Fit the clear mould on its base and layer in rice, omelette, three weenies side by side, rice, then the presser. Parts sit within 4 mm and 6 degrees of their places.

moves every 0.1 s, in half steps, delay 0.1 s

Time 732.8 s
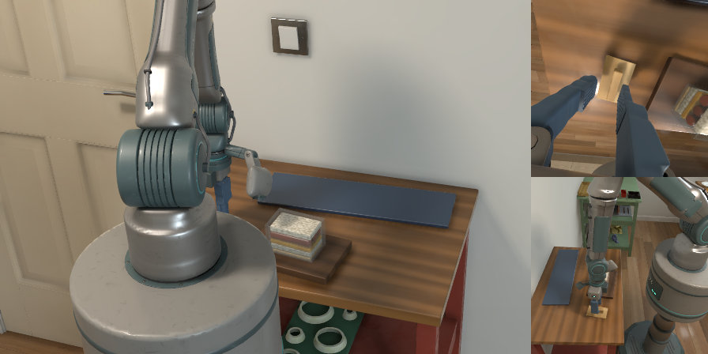C533 R457782645500600500587500451036e456624626

R501498498
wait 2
R501498498
hold
R501502498502500501492
R500520496
R501540494
R502544496
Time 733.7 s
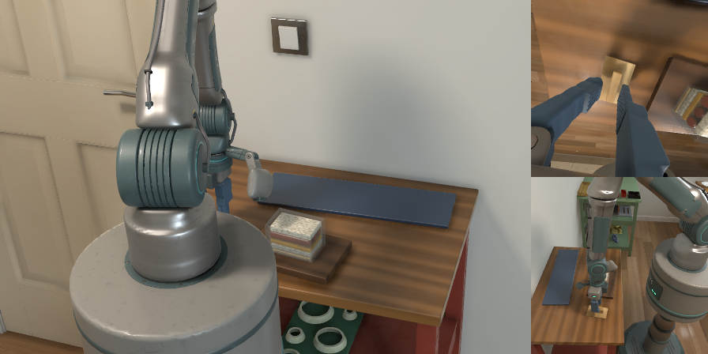C533 R458784645500600500587500451028e456625627

R501534498
R496516498
R494504499
R496498500
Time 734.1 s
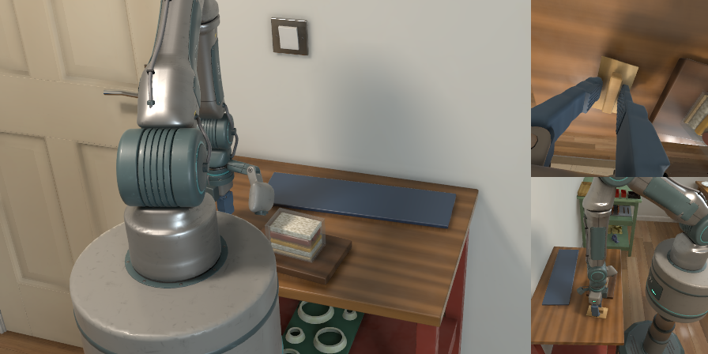C533 R458791645500600500587500451028e457632632

hold
hold
R499498497500500500485
hold
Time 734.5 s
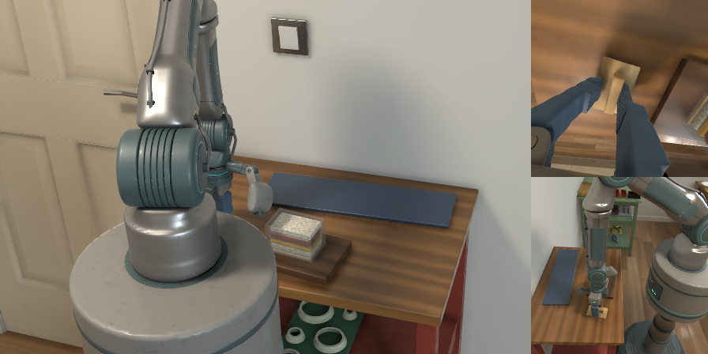C533 R457791645500600500587500451028e456632632

hold
hold
hold
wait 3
R501474498
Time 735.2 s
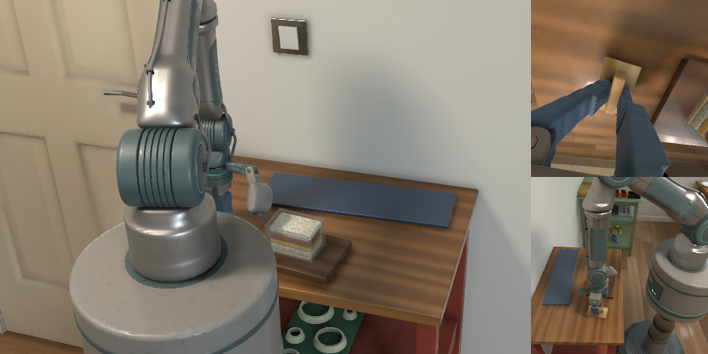C533 R457791645500600500587500451015e456632632

R502448496500504500500
R508422493501524498500
R517412488500548500500
R532414484500568500500
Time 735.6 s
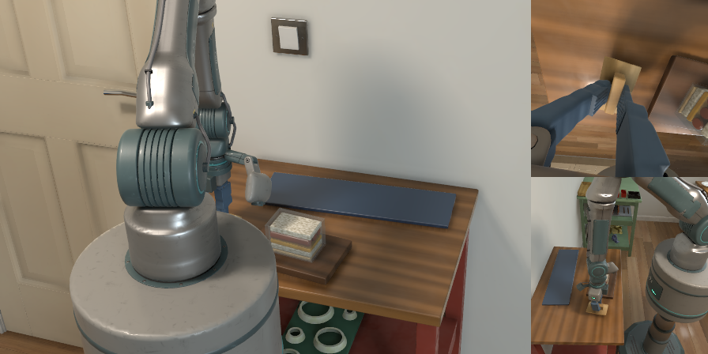C533 R458783645500600500584500446015e456624626

R547428475500578500500
R562450467500582500500
R571468460500584500500
R577482456498582499500
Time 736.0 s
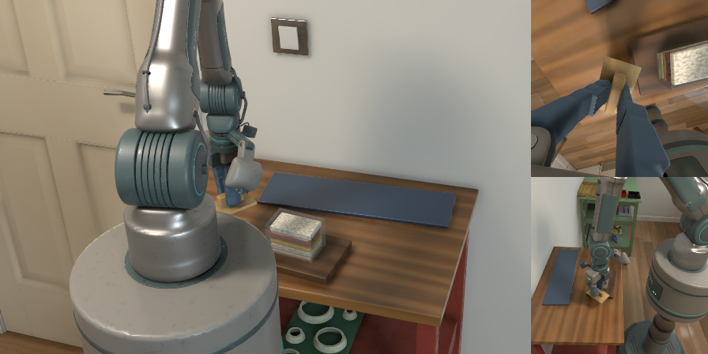C533 R466768641500600501545501411015e461611614

R580488455498582499500
R578492455500582500500
R577492456500578500500
R571496460498562499500
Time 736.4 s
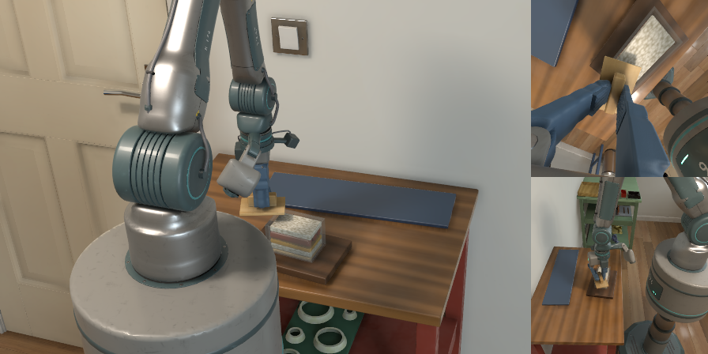C533 R483765632500600500487500401015e473609608

R562504465498542499500
R540512476501522498500
R518514489501508498500
R503508495
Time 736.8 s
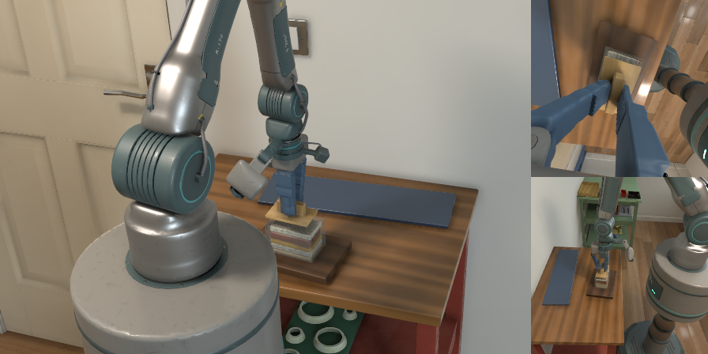C533 R496766625500600500455500411015e483610604

hold
hold
hold
R498498499
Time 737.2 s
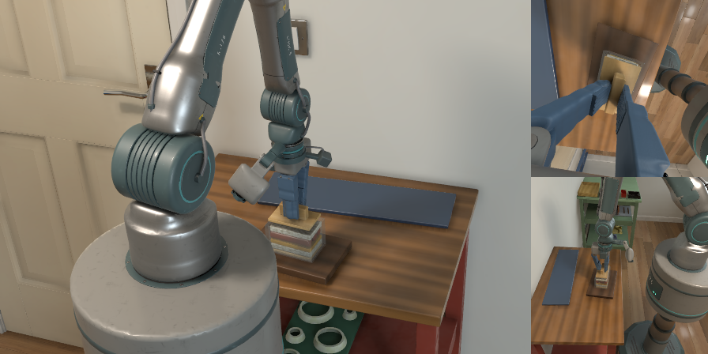C533 R496768625500600500454500411015e484611604

hold
R496498500
hold
hold
hold
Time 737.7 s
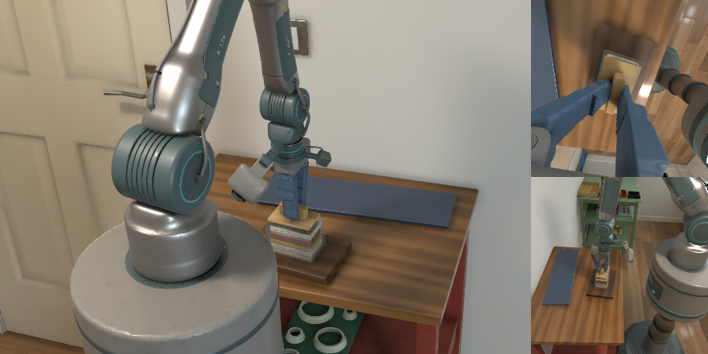C533 R496768625500600500455500411015e483611605

R501506498
R502512496
R501514498
R499508497
R497504497
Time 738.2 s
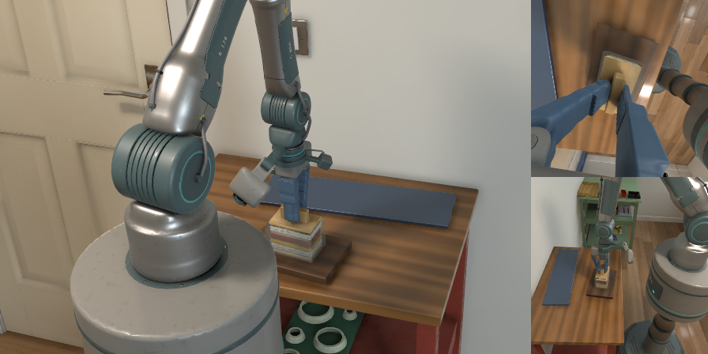C533 R496770625500600500455500411015e485613606

hold
hold
hold
R498498499500502500514
